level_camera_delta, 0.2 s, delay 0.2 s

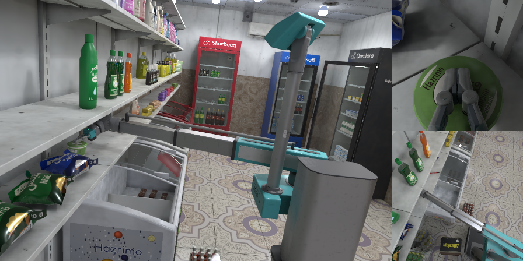R -549 453 1328, -49 37 -79, -85 0 52, 0. Camera 1646, 3 24 97, 99 -11 0

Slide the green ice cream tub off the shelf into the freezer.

R510503517501500500501
